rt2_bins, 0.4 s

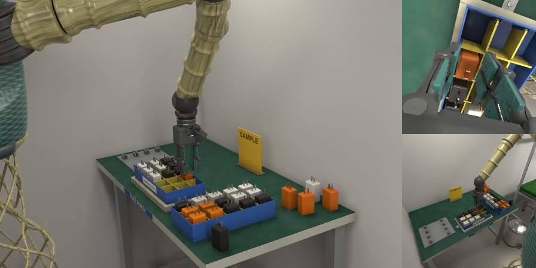R 590 -309 97, -2 1 -100, -94 34 2, 34. Base. Camera -500 -1354 674, 71 64 -29, 66 -75 -5

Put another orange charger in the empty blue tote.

0 148 76 143 128 128 126 138 128 128 128
